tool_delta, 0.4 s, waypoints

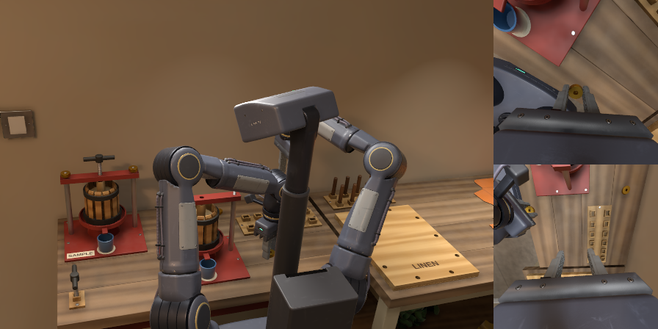R 171 734 1373, 0 100 0, -34 0 94, 45. L 133 901 1203, 0 100 0, 68 0 74, 26. Base. Camera 988, 3 46 89, 100 -7 0

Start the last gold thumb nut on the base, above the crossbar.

R549573573499500494500 L571453425500500441474 B500500500
